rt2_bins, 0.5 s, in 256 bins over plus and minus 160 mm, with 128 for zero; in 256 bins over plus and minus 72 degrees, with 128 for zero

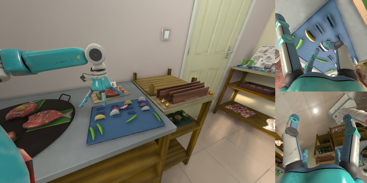R 301 -379 424, 0 0 -100, 0 100 0, 126, tips 0 -73 123, 72 0 123, 0 72 123, -72 0 123. L 349 433 76, 0 1 -100, 39 92 1, 18, tips 0 16 123, 94 0 110, 0 -16 124, -96 0 108. Base. Head 40 27. Camera 146 59 334, 68 57 -45, 64 -77 0

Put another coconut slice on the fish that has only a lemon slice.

0 128 128 128 128 128 128 0 128 128 128 128 128 128 128 128 128 128 128 128 145 106 115 128 128 131 218 128 128 128 128 128 128 128 128 128 128 128 128 128 128 128 128 128
